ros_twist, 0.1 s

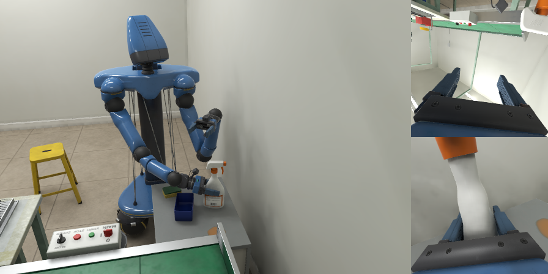R 670 290 105, 27 94 -22, 96 -28 0, 60. L 557 217 383, 82 -57 -4, 57 82 0, 84. Camera 1915 -31 1037, -88 18 -44, 20 98 0

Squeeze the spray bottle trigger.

right_twist: {linear: {x: 0.000, y: 0.000, z: 0.000}, angular: {x: 0.00, y: 0.00, z: 0.00}}
right_gripper: {position: 0.050}
left_twist: {linear: {x: 0.000, y: 0.000, z: 0.000}, angular: {x: 0.00, y: 0.00, z: 0.00}}
left_gripper: {position: 0.084}
